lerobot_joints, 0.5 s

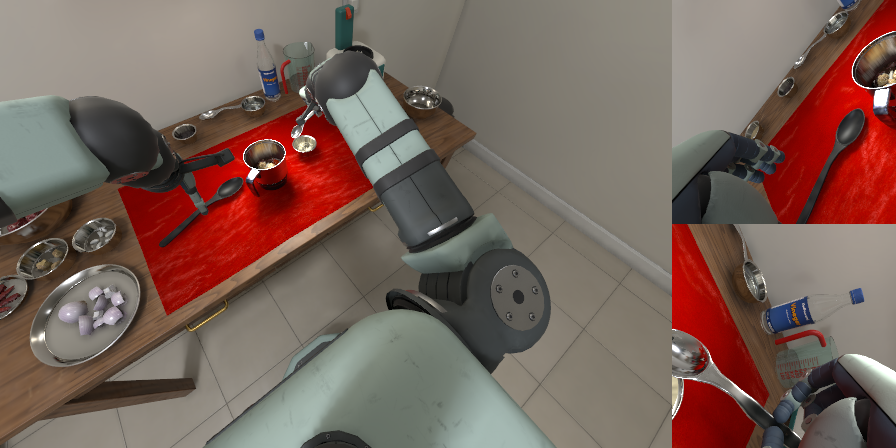R joints 111 4 -27 60 -10 -4 -3, 708 -407 140, 12 -34 -93, 99 -1 14, 1, tips 15 27 91, 16 45 92, 5 38 53, -9 37 47. L joints 137 5 62 103 62 -4 7, 504 -1 260, 0 0 -100, -100 0 0, 81, tips 13 10 103, 18 -89 104, 3 -89 105, -11 -90 102. Torso joints 685. Camera 109 -41 642, 40 -30 -86, -60 -80 0
{"right_j1.pos": 111.3, "right_j2.pos": 4.1, "right_j3.pos": -27.2, "right_j4.pos": 59.7, "right_j5.pos": -10.0, "right_j6.pos": -4.4, "right_j7.pos": -2.7, "right_grip.pos": 2, "right_thumb_x.pos": 14.7, "right_thumb_y.pos": 27.2, "right_thumb_z.pos": 90.6, "right_index_x.pos": 16.5, "right_index_y.pos": 45.0, "right_index_z.pos": 91.8, "right_middle_x.pos": 5.4, "right_middle_y.pos": 37.6, "right_middle_z.pos": 52.5, "right_ring_x.pos": -8.7, "right_ring_y.pos": 36.5, "right_ring_z.pos": 46.9, "left_j1.pos": 137.3, "left_j2.pos": 4.5, "left_j3.pos": 62.0, "left_j4.pos": 102.5, "left_j5.pos": 61.5, "left_j6.pos": -4.3, "left_j7.pos": 6.5, "left_grip.pos": 100, "left_thumb_x.pos": 12.6, "left_thumb_y.pos": 10.3, "left_thumb_z.pos": 103.3, "left_index_x.pos": 17.7, "left_index_y.pos": -89.0, "left_index_z.pos": 104.3, "left_middle_x.pos": 3.4, "left_middle_y.pos": -89.5, "left_middle_z.pos": 105.3, "left_ring_x.pos": -10.6, "left_ring_y.pos": -90.1, "left_ring_z.pos": 102.1, "t1.pos": 685.4}

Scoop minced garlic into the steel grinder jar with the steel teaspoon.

{"right_j1.pos": 102.7, "right_j2.pos": -0.8, "right_j3.pos": -31.9, "right_j4.pos": 59.3, "right_j5.pos": 1.7, "right_j6.pos": 4.9, "right_j7.pos": -5.6, "right_grip.pos": 0, "right_thumb_x.pos": 15.1, "right_thumb_y.pos": 32.6, "right_thumb_z.pos": 88.4, "right_index_x.pos": 16.8, "right_index_y.pos": 41.6, "right_index_z.pos": 90.2, "right_middle_x.pos": 5.4, "right_middle_y.pos": 37.6, "right_middle_z.pos": 52.4, "right_ring_x.pos": -8.7, "right_ring_y.pos": 36.6, "right_ring_z.pos": 46.8, "left_j1.pos": 137.4, "left_j2.pos": 4.7, "left_j3.pos": 62.0, "left_j4.pos": 102.7, "left_j5.pos": 61.5, "left_j6.pos": -4.2, "left_j7.pos": 6.6, "left_grip.pos": 100, "left_thumb_x.pos": 12.6, "left_thumb_y.pos": 10.3, "left_thumb_z.pos": 103.3, "left_index_x.pos": 17.7, "left_index_y.pos": -89.0, "left_index_z.pos": 104.3, "left_middle_x.pos": 3.4, "left_middle_y.pos": -89.5, "left_middle_z.pos": 105.3, "left_ring_x.pos": -10.6, "left_ring_y.pos": -90.1, "left_ring_z.pos": 102.1, "t1.pos": 685.4}
